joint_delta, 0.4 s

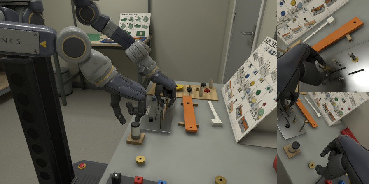R joints 88 96 -99 119 90 -42 1, 407 -271 136, 0 0 -100, 87 50 0, 12, tips 15 28 124, 15 67 126, 6 43 74, -10 41 66, -21 39 59. L joints 19 51 -85 99 15 -95 80, 468 20 32, -1 1 -100, -98 -18 1, 3, tips 16 -34 124, 16 -61 124, 7 -45 63, -10 -43 56, -22 -42 51. Torso joints 567. Base. Camera 545 -718 426, -22 88 -42, 97 24 -2

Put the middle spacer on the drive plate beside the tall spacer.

R500500500500500500500501t500500500i500500500m500500500r500500500l500500500 L500499499499500501500501t500501500i501501500m500500500r500500500l501501501 B500500500
